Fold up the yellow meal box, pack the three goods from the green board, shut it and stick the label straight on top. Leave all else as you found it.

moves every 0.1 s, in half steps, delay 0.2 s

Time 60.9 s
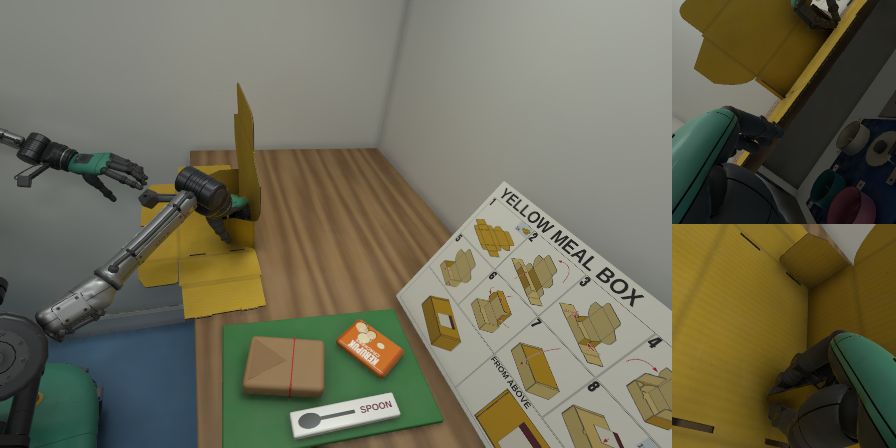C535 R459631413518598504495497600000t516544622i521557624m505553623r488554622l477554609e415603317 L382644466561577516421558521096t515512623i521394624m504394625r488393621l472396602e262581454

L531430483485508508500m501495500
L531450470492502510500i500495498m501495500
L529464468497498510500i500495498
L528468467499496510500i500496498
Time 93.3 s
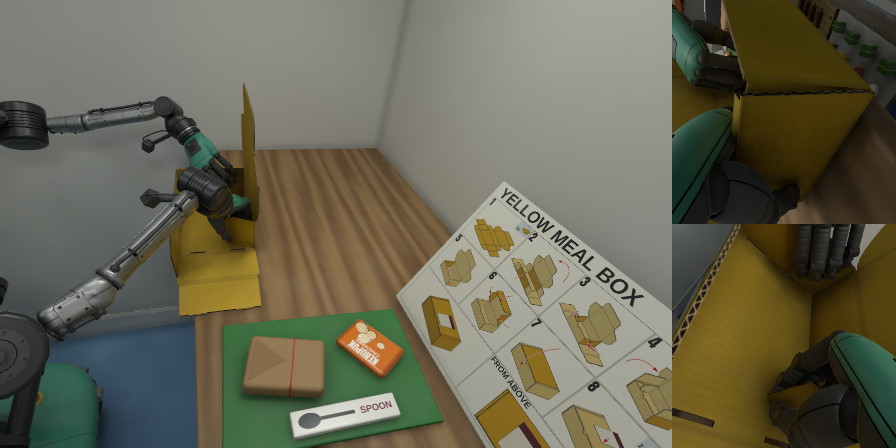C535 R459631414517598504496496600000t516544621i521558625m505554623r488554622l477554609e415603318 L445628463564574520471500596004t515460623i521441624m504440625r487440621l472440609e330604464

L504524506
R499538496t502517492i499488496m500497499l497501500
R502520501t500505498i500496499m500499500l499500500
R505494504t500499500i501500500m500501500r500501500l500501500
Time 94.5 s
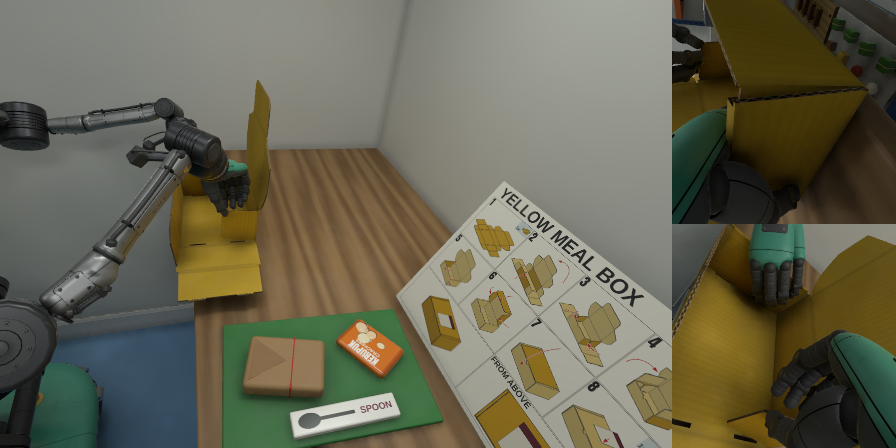C535 R457609412516599506504494600025t516529623i521569625m504566624r488567622l476566609e419599317 L445629463564574520470500596005t514460623i521440624m504441625r488441621l473442609e329604464

R444500516506536506500m500506500l498507499 L502524501
R440500516506536506500
R439498518506536506500e487516506
R443500519506534506500e498502506
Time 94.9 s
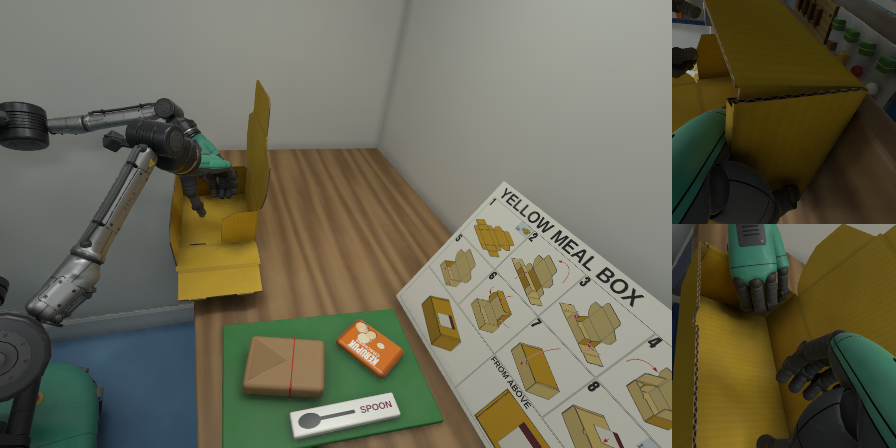C535 R446608415513599507530490595049t515515624i521579625m504579625r488579622l473580609e415604318 L445629463564575520470500595005t514460623i521440624m504441625r488441621l473442609e329604464

R451500516506534506500e499500510
R460500514506536506500e499498515
R473500512506536508500e501492515
R488506511506534506500e499496516
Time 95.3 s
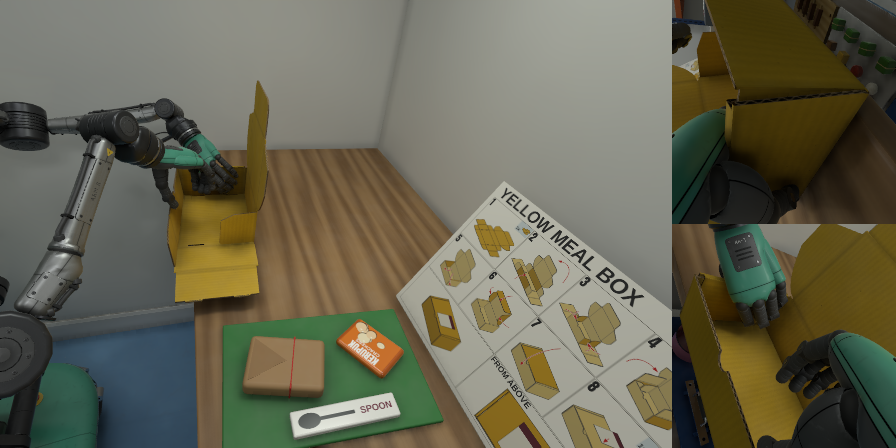C535 R436608417512599508551487585049t514515624i521579625m504579625r488580622l473581609e414605319 L445629463564575520470500595005t513460623i521441624m504440625r488441622l473442609e330605464

R501532509504530506500
R513556511501524503500
R531548514499518502500
R539528515500510500500
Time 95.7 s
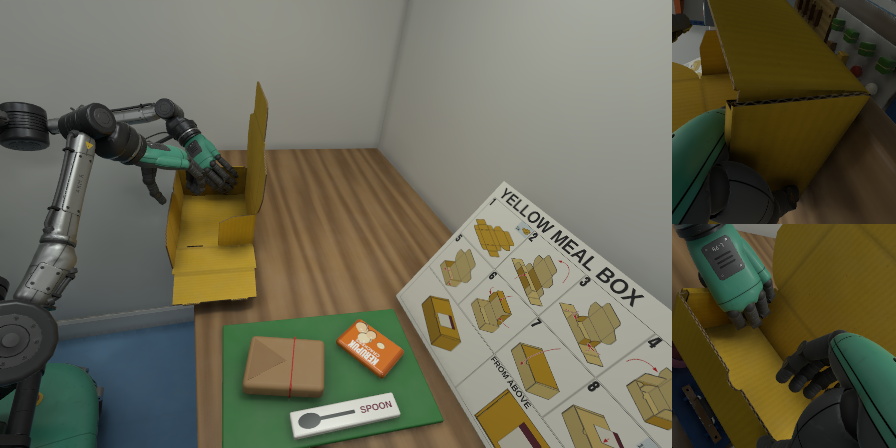C535 R432612420510599510572486568049t515515624i521579625m504579625r488580622l473581609e412606322 L445629463563575520470500596005t513460623i521441624m504440625r488440622l473441609e330605464

R530512510
L502522501
Rt499508500 Lt504483494m500503499r500502499
Rt499509500
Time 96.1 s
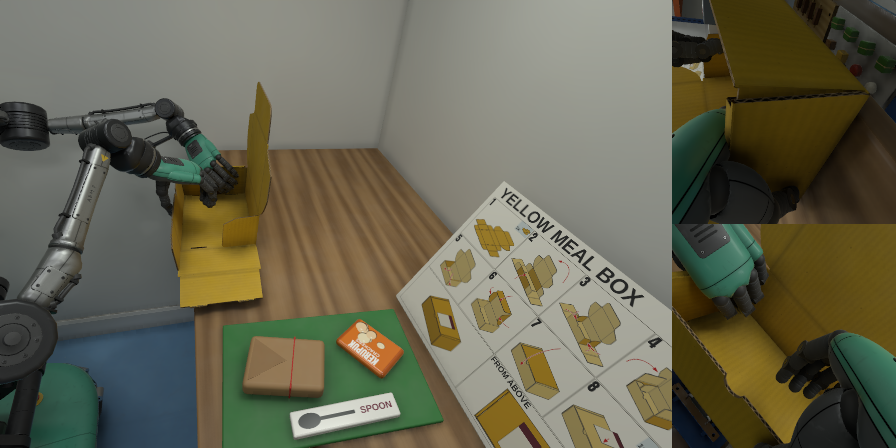C535 R437617421510599510577486563056t516508624i521579625m504579625r488580622l473581609e412606323 L445629463563575521469500595005t513461623i521442624m504441625r488441622l473441609e330604465

Rt499510500 L500524500t505479491i499507497m500504498
Rt499511500 L500528500t506471486i499511496m500506497r500503499l500501500
Rt499511500 L500530500500504500500t506470485i499512496m500507497
R505504504t499511500 L501534498510504503500i500513495
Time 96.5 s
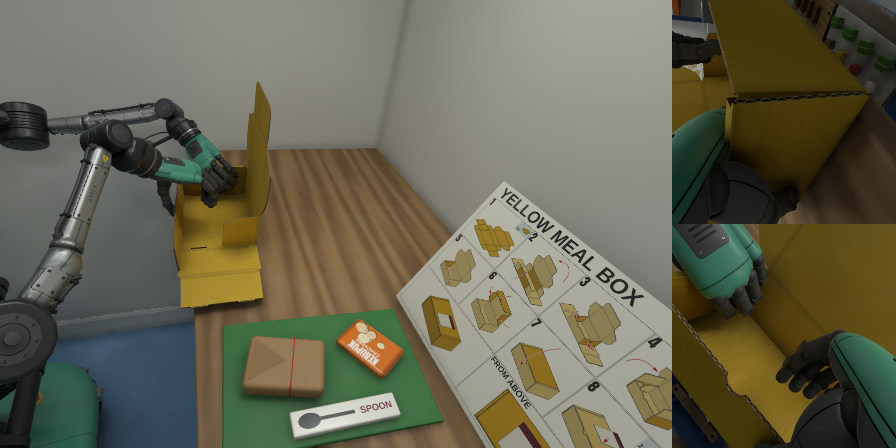C535 R438617421510599510577486563055t515510624i521579625m504579625r488580622l473581609e412606323 L445629463563575521469499595004t513461623i520442624m504441624r488441621l473442609e330604464

Rt499511500 L502534494517504506500m501507497
R507504504500500500500 L502536494521504507500r500503499
Rt501510499 L502536494521504507500
L501538496r500503499
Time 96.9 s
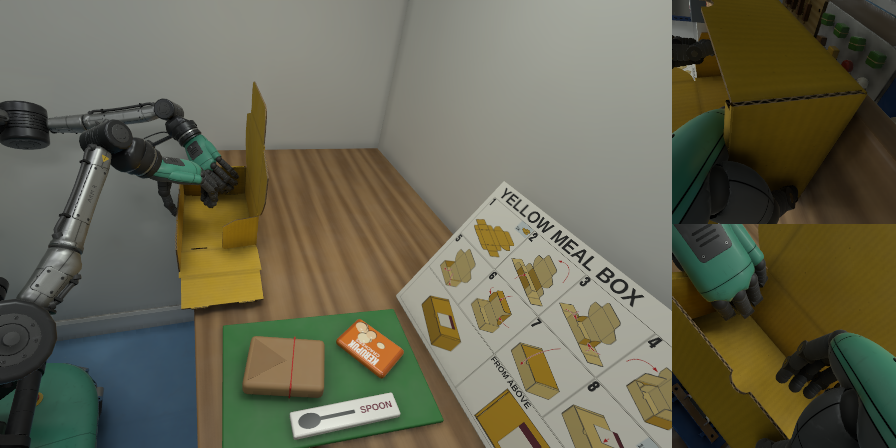C535 R437617421510599510577486563051t514513625i521579625m504579625r488580622l473581609e412606323 L445629463561574527470491595004t512460623i521442624m504442624r488442621l473442609e331603465

hold
L501538498501502503500
hold
hold
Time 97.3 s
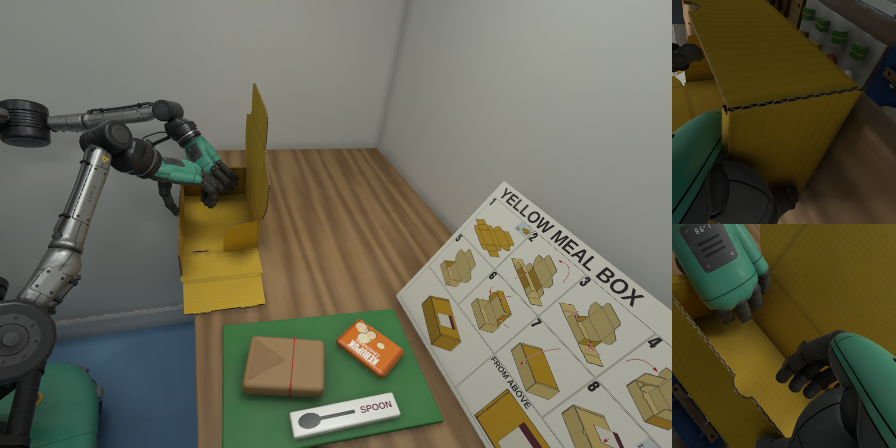C535 R438617421510599510577486562049t515515625i521579625m504579625r488580622l473581609e412606323 L445629463561573532470484594004t512461623i521442624m505442624r487443621l473442609e331603465

R508504463497506501500
R510506423497514501500t501507499
R517510402499518502500e500516422
R523510402499520504500t499498500e500510422
R534510408496526505500t499494500
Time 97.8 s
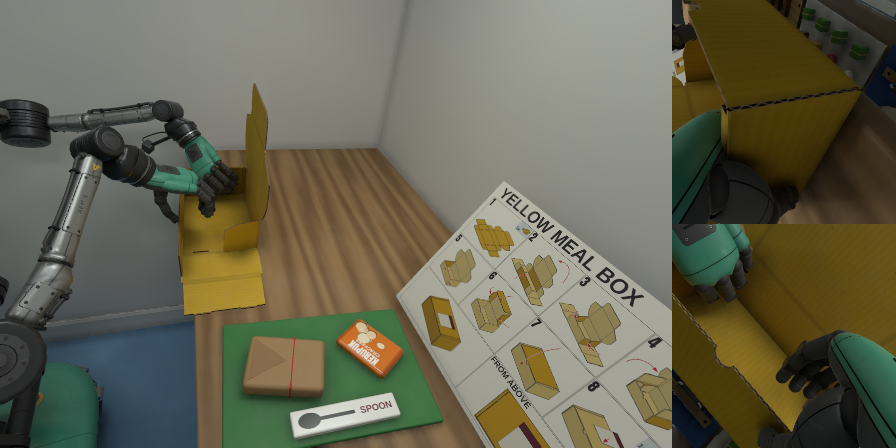C535 R439618408511599509582486556042t516522624i521579625m504579625r488580622l473581609e412609313 L445629463560573532470484594004t512461623i521442624m505442624r487443621l473442609e331603465

R543512419496530505500t499493500
R551512447496534505500
R557510479496536507500
R567508515493534508500
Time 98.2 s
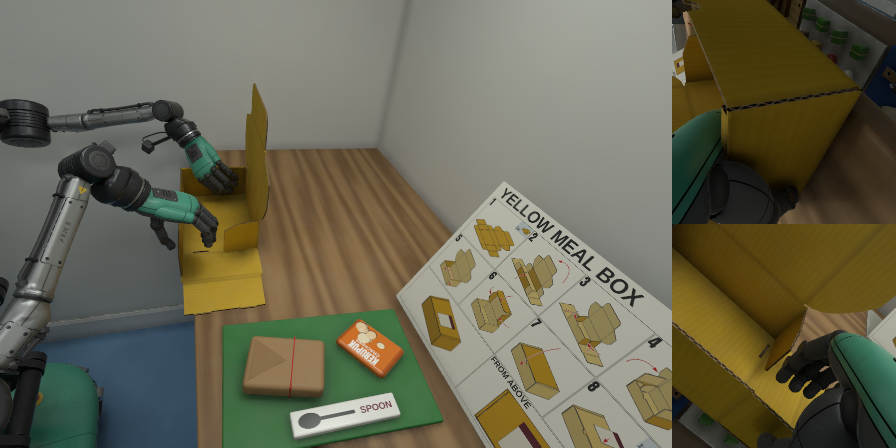C535 R446619392510599506592489538049t515515624i521579625m504579625r488580622l473581609e411610303 L445629463560573532470484594004t512461623i521442624m505442624r487443621l473442609e331603465

R569510541493528508500t500497500i500502500m500503500r500503500l500503500
R550510560491512510500t501492500i500508500m500509500r500508500l500509500
R525510567491498510500t501488500i500512500m500512500r500511500e519462565
R506508554492492506500t502488500i500509500e519464540
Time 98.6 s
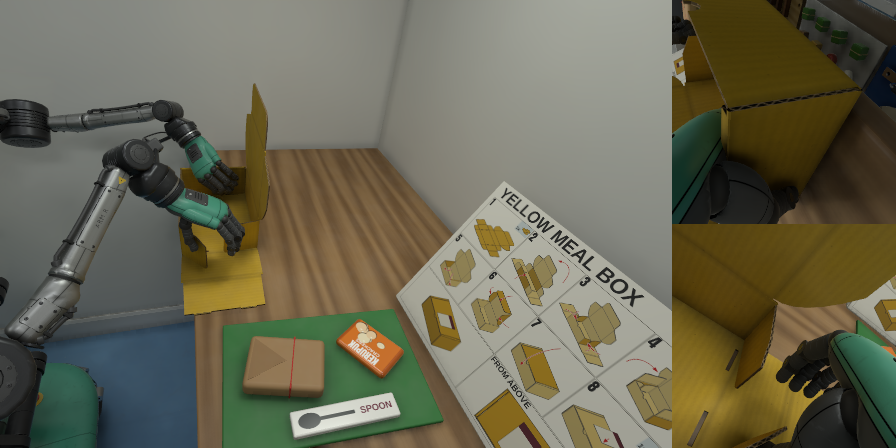C535 R457621396504600501598496520055t514511624i521581625m504581625r488582622l473584609e413608312 L445629463561573532470484594004t512461623i521442624m505442624r487443621l473442609e331603465

R497508537496492501500t502491500l500503499e513478519
R491508527498494499500t503495500e503492511
R492508525498494499500r500501500
R492508525498492499500t503500500
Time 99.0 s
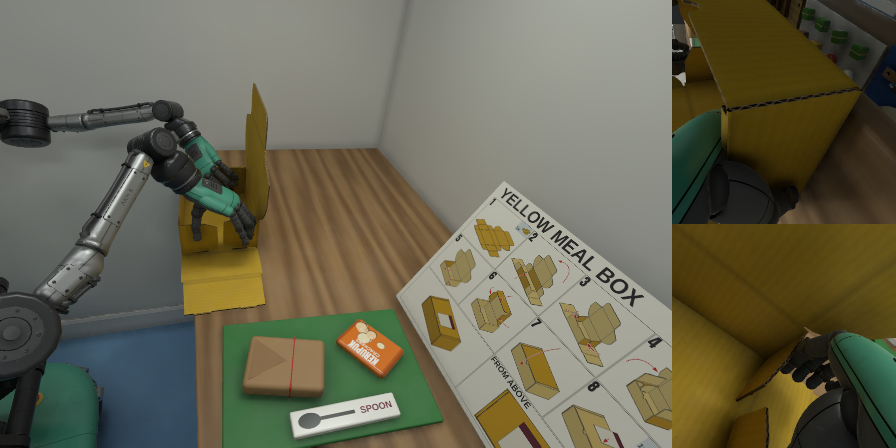C535 R458622405501600496597500525078t514498624i521591625m504591625r488591622l473592608e416601322 L445629463561573532470484594004t512461623i521442624m505442624r487443621l473442609e331603465

R491508522498492499500t502499500
R491506520498494499500t502498501i500503501m500503501r500503500l500503499
R491506520498496499500t501494501i500508501m500509501r500509500l500507497
R496504520t501492499i500509500m500512500r500510500l500508496
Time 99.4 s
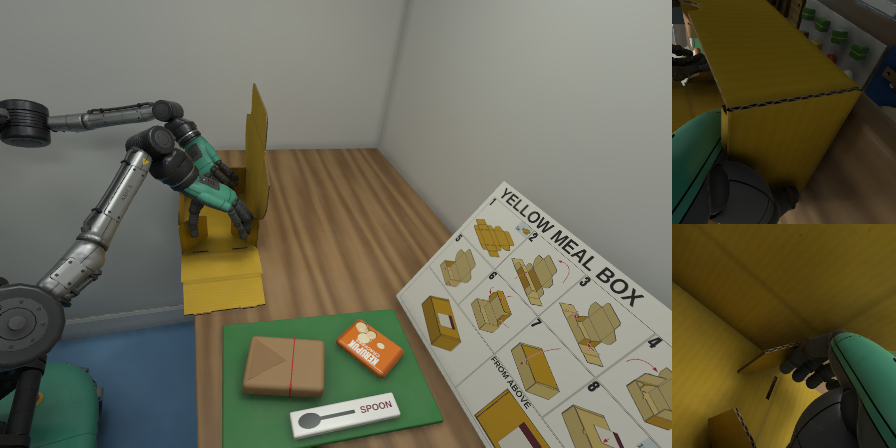C535 R455623409502600495595500530080t514497624i521592626m504592625r488593622l472594608e416601325 L445629463560573532470484594004t512461623i521442624m505442624r487443621l473442609e331603465

R498504518i500509498m500510500r500509500l500507496
R500502519t502494498i501508497
R500502521t502494498i500505498m500503499l499504498
R500502521t502495499i500503499m501503499
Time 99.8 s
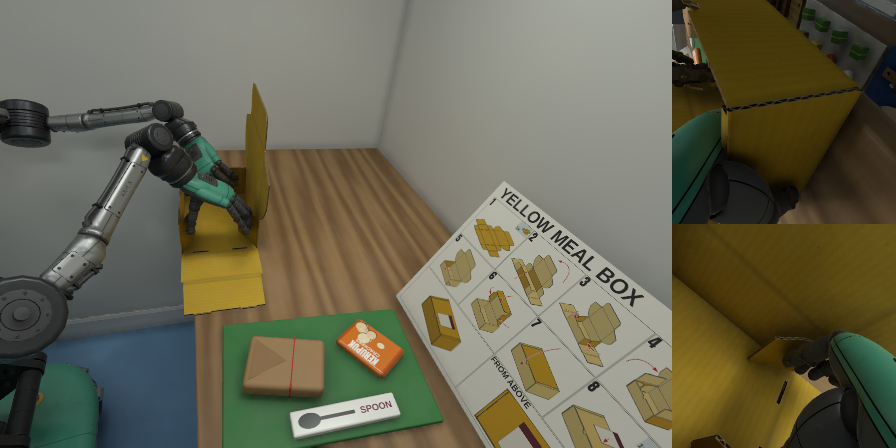C535 R454623412502600494595500531095t513492624i521601626m504603626r488604622l473600605e415600327 L445629463560573532470484594004t512461623i521442624m505442624r487443621l473442609e331603465

R500504521t502496499
R498504518t502497499
R498504518t502498499
R496502520t502498499
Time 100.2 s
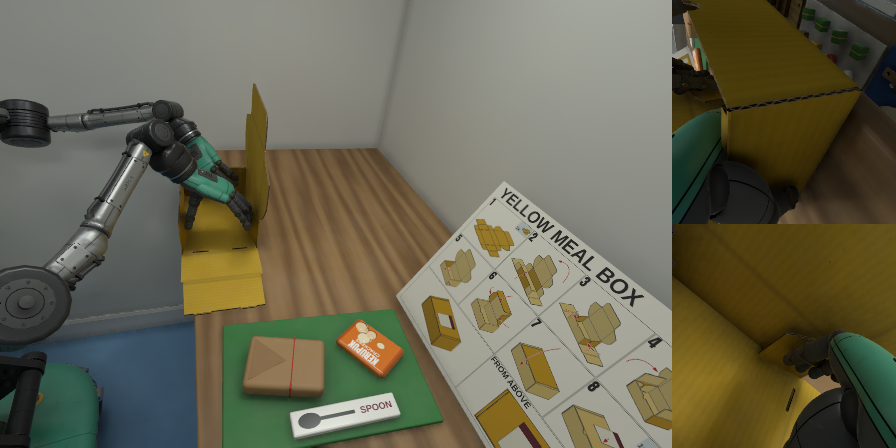C535 R453623416502600494595500531096t515488623i521603625m504605625r488605622l472603603e414599330 L445629463561573532470484594004t512461623i521442624m505442624r487443621l473442609e331603465

R496502518
R498502512t503498499
R502504501500498500500t502504502i500499500m500498500r500498500l500498501
R514502464499496497500t501505502i500496500m500495500r500496500l500496502
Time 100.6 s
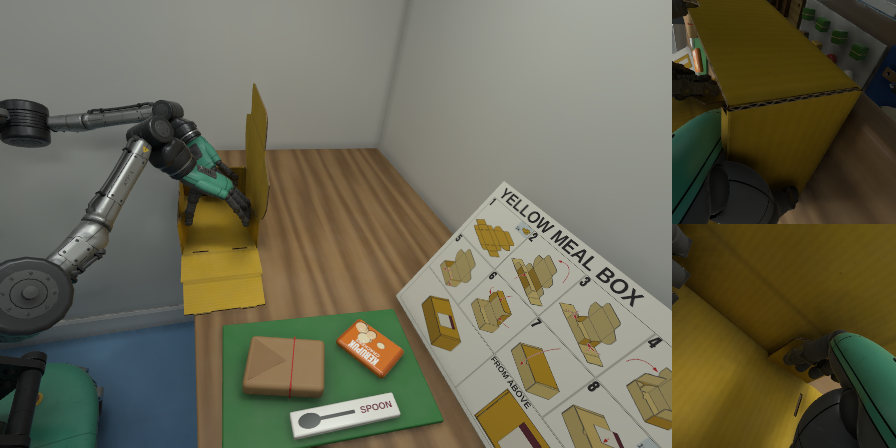C535 R452623419502600494595500531096t515490623i521603625m504605625r488605622l472603603e413599334 L445629463561573532470484594004t512461623i521442624m505442624r487443621l473442609e331603465

R527500425498494493500t499504501m500495500l500497501e520516420
R530502402499492491500i500501499m500496500r500496500e521518397
R524504400499490489500l500501500
R506508410502488482500l500499501
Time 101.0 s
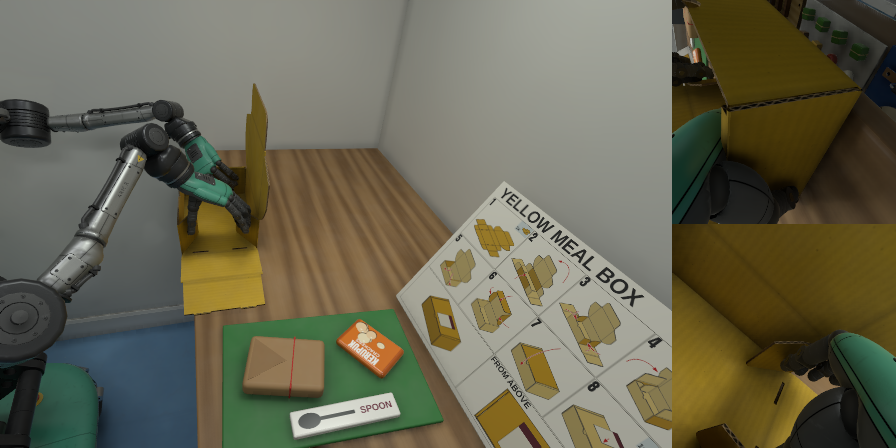C535 R455622406507600494594495535087t515495625i520595627m504599625r488600622l472599604e416601320 L445629463560573532470484594004t512461623i521442624m505442624r487443621l473442609e331603465

R490512421506484475500t500505501i500506498m500499500
R480520426509482471500t500516502i500501500m500496500
R480526426509484471500t500499500i501504498m499500500
R478532426509484471500i501504498m500501500
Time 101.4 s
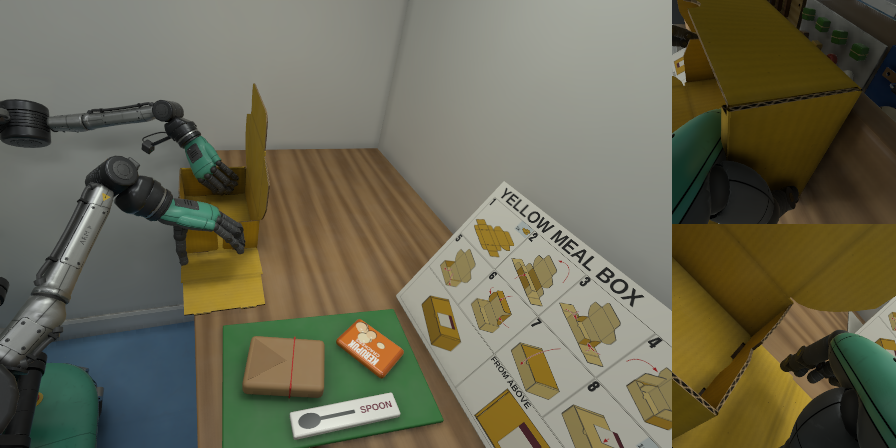C535 R454624388525597500587477544081t515501626i520596627m504597625r488599622l472599605e414606295 L445629463561573532470484594004t512461623i521442624m505442624r487443621l473442609e331603465

R478538424509484471500
R478542424509484471500i500504498e450466376
R478544424509484471500i500504498
R479542422509482471500i500504498
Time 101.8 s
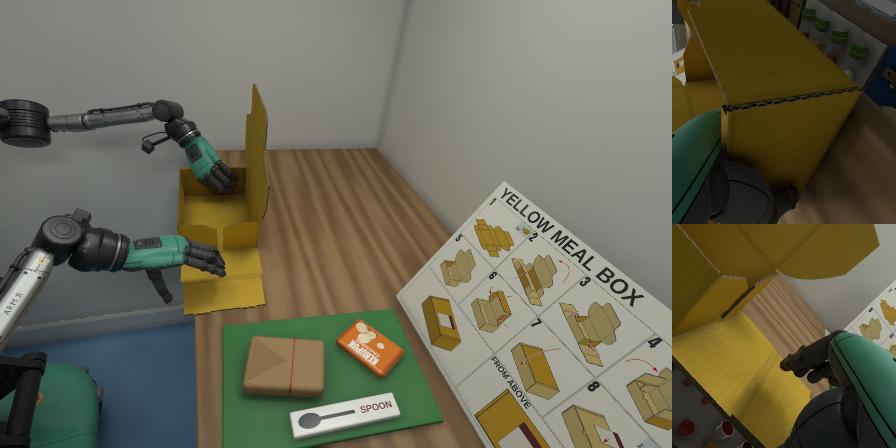C535 R450629374543590509576459551086t515496625i521595627m504598625r488599622l472599605e407605275 L445629463561573532470484594004t512461623i521442624m505442624r487443621l473442609e331603465

R477544417508482475500t500507501m500498500
R474542412507484479500t501516502i500499500m500496500
R473538415504486480500t501522501i500496500m500494500
R481524448502490488500t500493499i500508498m500502500
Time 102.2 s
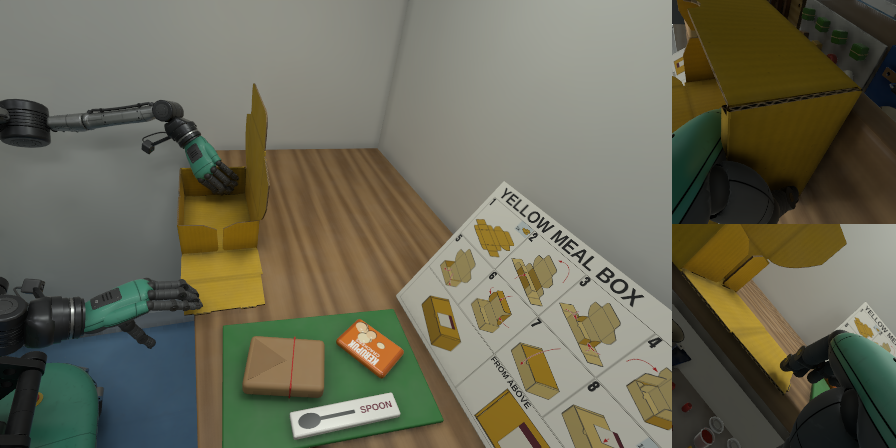C535 R445637357558579521559442556082t515499625i521595627m504597625r488599622l472599605e395594253 L445629463561573532470484594004t512461623i521442624m505442624r487443621l473442609e331603465

Ri500509497
R506504500
hold
R505506504499504502500
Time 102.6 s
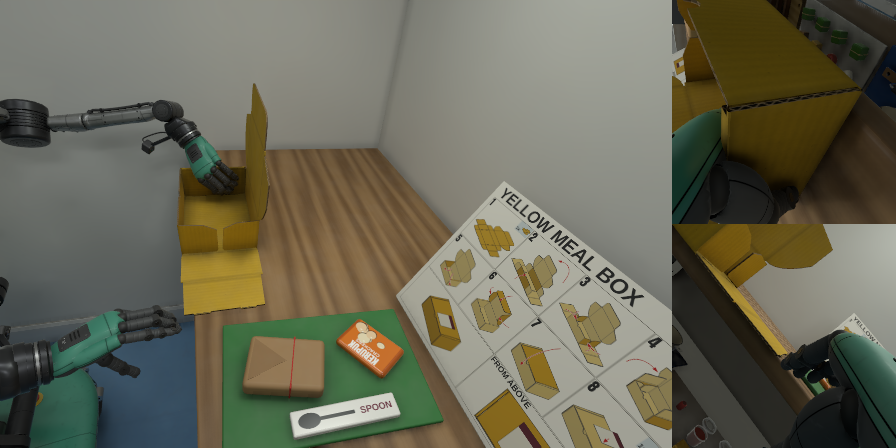C535 R441640348562574526550437559085t515497625i520596627m504598625r488599622l472599605e390583245 L445629463561573532470484594004t512461623i521442624m505442624r487443621l473442609e331603465

R502526513499514502500
R498544527500524500500t500501500i501507498l500502499
R510534541t500509501i500503499m500497500e503576543
R524504550497502501500t500518502i500498500m500495500
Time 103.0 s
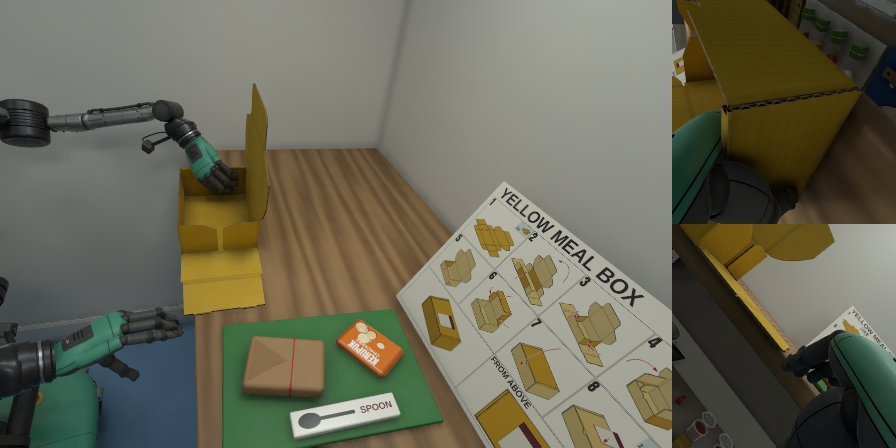C535 R441645350564574521556437553086t515496625i521596627m504598625r488599622l472599605e389592248 L445629463561573532470484594004t512461623i521442624m505442624r487443621l473442609e331603465

R530460543497490503500t500519501i500495501m500495500
R526426531497482503500t500493498i501508498m500498500r500499500
R520406528497478503500t500490498i501506497r499500499l500498501
R515410530494474504500t500488498i500503497m502503500l500497501
